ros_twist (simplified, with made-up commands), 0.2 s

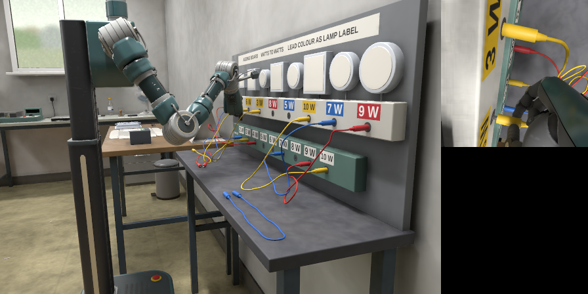R 526 53 990, 44 83 -34, -9 -34 -94, 1, tips 17 35 106, 19 56 107, 7 45 63, -10 43 55, -22 42 50. Base. Camera 124 -1269 1085, 22 96 -18, 97 -23 -3

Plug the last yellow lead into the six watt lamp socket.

twist: {linear: {x: 0.006, y: 0.001, z: 0.003}, angular: {x: 0.00, y: 0.00, z: 0.00}}
gripper: {position: 0.000}
thumb: {thumb_x: 0.010, thumb_y: 0.041, thumb_z: -0.035}
index: {index_x: 0.010, index_y: -0.040, index_z: -0.035}
middle: {middle_x: 0.000, middle_y: 0.000, middle_z: 0.000}
ring: {ring_x: 0.000, ring_y: 0.000, ring_z: 0.000}
little: {little_x: 0.003, little_y: 0.000, little_z: 0.005}
cmd_vel: {linear: {x: 0.000, y: 0.000}, angular: {z: 0.00}}
